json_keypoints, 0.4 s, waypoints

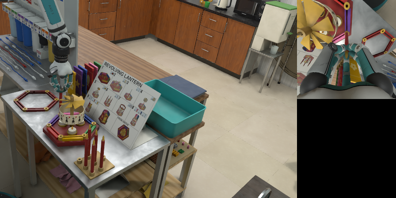R 466 -99 987, -1 1 -100, 47 88 1, 8, tips 0 -11 146, 11 -4 147, 7 10 146, -7 10 147, -11 -3 147. Base. Camera -258 -1159 1715, 70 51 -50, 65 -75 14
{"arm": {"points": [467.6, -100.8, 1107.4, 459.9, -111.6, 987.3, 472.9, -87.2, 987.5], "thumb": [0.0, -11.5, 146.0], "index": [11.3, -3.6, 146.7], "middle": [7.2, 9.8, 145.8], "ring": [-7.0, 9.5, 146.8], "little": [-11.0, -3.2, 146.6]}, "base": [0.0, 0.0, 0.000]}

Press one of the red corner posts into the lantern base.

{"arm": {"points": [466.7, -100.9, 1100.8, 459.8, -110.0, 980.7, 471.0, -89.0, 980.9], "thumb": [0.0, 4.5, 135.0], "index": [-13.7, 5.4, 127.7], "middle": [-7.3, -9.6, 128.9], "ring": [8.0, -11.5, 127.8], "little": [13.2, 4.4, 128.5]}}
